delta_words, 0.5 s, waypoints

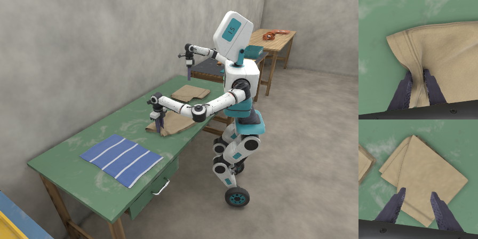R 72 703 1847, -1 100 1, 5 0 100, 60. L -152 866 1278, 1 100 8, 53 -8 84, 29. Base. Camera 1681, -1 52 85, 100 2 0

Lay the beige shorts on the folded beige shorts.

R left 1 L right 4 down 6 away 5 tipaway 1 tipright 1 close 6 B500500500
